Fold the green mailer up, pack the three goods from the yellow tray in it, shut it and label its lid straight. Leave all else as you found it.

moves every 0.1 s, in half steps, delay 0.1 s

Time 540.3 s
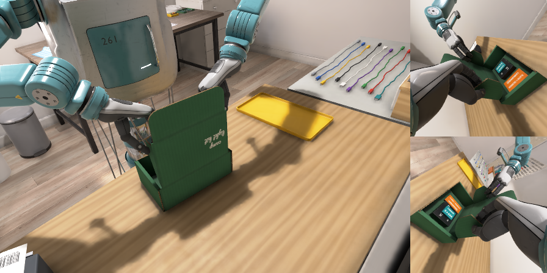C537 R462595365524595479584491554005t517541621i521556622m505566624e362551373 L500594392511595471579509560003t516458620i520444622m504436623e539528482

R510498505 L490500493t501489496i500507498e495490490
Rt501512496i500492498m500496499 Lt501488496i500508498m500504500
Rt501513496i500491498m500497500 Lt501486495i500509497m500503499
Rt501514495i500491497 Lm500503500
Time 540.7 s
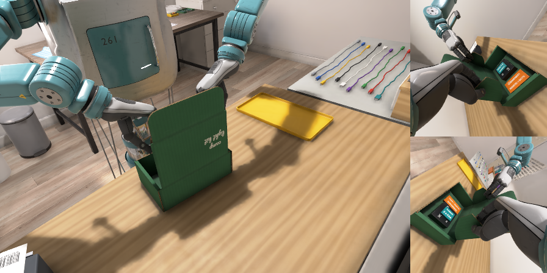C537 R462595366524595479584491554002t517541621i521555623m505561623e363551373 L499595391511595471579509560001t516458621i520445623m504440623e538527481

Rt500515494i499490496m500497500 Lt501485494i500510496
Rt500516494i499489496 L498500498i500511496m500502500
Rm500498500 Lm500502499
Ri500488496m500498500 Lt501485494i499512496
R502500502498498500500t500516493i500487495 L498500500500502498500t501484494
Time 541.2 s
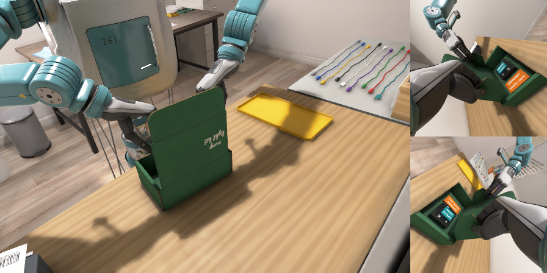C537 R462594366524595479584491554000t517542622i520556624m505558623e362551373 L499594391511595471579509560000t516458622i521445624m504443622e538527481

R495506512490500495500t500517493m500498500 L491506509492502493500i499512495m500501500
R484514523483500489500i500487495 L482514521485500487500t501483493e503480510
R480520531481498487500 L478520528481502485500e509498519
R482522529481498487500 L478524528481502487500e514532527
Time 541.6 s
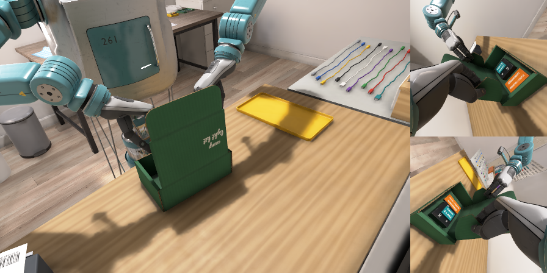C537 R460596368528591471584491554000t517542622i521555625m505556623e356552375 L497596394517592464580508559000t516458622i520445624m504444622e539525483

R486526527481498487500 L478526526481502487500
R486530527479498486500 L480530525479502486500
R484534525477498484500 L480532523477500484500
R486536523477498484500 L482536521477500484500
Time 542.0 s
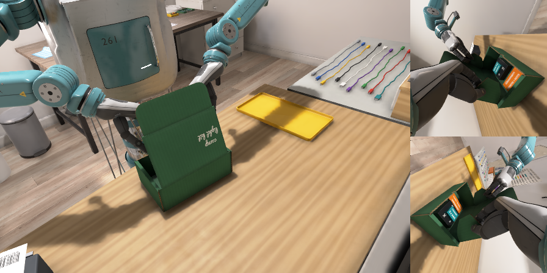C537 R457600374537583458583491556000t517541623i522555625m505556623e348556378 L493600399525583450581509557000t516458622i520445624m504444622e542540491

R488538521477500484500 L485538519477500484500
R489542519477500484500 L487540517477500482500
R491534515483498487500 L491534511483500487500
R497520508490498493500 L496518504490500493500
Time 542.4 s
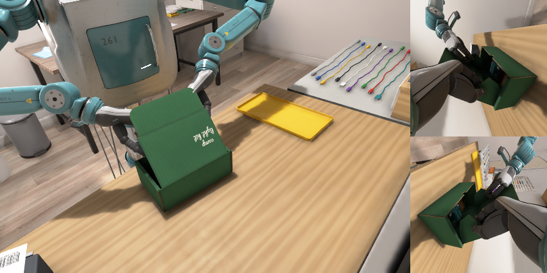C537 R454607378546570446582490557000t517541623i522555625m505556623e342565384 L490607403534570438582509556000t516458622i520445624m504444622e540556498

L500508500
hold
hold
Rt500516494i499488495 Lt500485494
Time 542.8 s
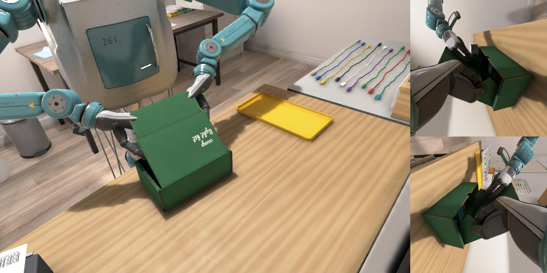C537 R454608378548568444581490558000t517541623i522555625m505556623e341566385 L490608403535568436582510556000t516458622i520445624m504444622e540557499

Rt500507498i499494498 Lt500493498i500505498
Rt500499500i500501500 Lt500501500i500499500
Rm500501500 Lm500499500
Rt500499499i500502500m500502500 Lt500501500i500498500m500498500
Rt500499499i500503500m500503500 Lt500501499i500498500m500497500
Rt500497499i500504500m500505500 Lt500503499i500496500m500495500
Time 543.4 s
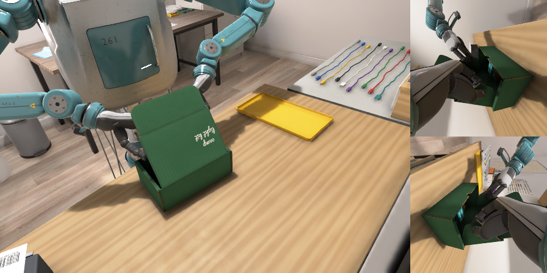C537 R454609378548568445581490558004t517538623i521557625m505557623e342566385 L490608403535568436583510556004t516461623i521443624m504442622e540557499

Rt499490501i500509500m500509501 Lt500511501i500492501m500491502
Rt499488501m500507502 Lt500513502i500492501
Rt499488502i500506501m500505502 Lt500513502
Rt499491501 Lt500510501m500498501
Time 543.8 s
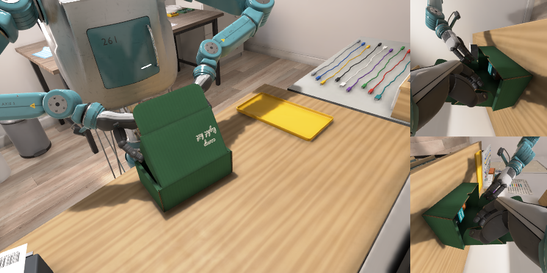C537 R454609378548568444581490558025t515526624i521566625m505566624e342566385 L490608403535568436583509556025t515474624i521434625m504434624e540557499

Rt499494501m500502501 Lt500502500i501499500m500499501
Lt500498500
Rt500501500 Lt500496500i500499500
R498500500t501505500 Li500499500
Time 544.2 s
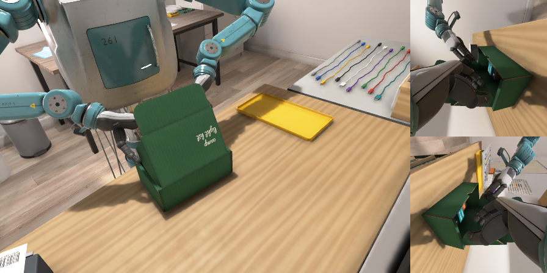C537 R454609378548568444581490558032t514520625i522567626m504567625e342566385 L490608403536568436582509556027t516475624i521433625m504433625e540557499

R477480506506500502500t501506500 L500480524504502500500
R449452516512500503500t501503500m500499500 L502452556508502503500i500499500m500499500
R439450506520500505500t500503500e448424494 L514446561514504503500
R451468480526502506500e465422489 L531460544518506503500
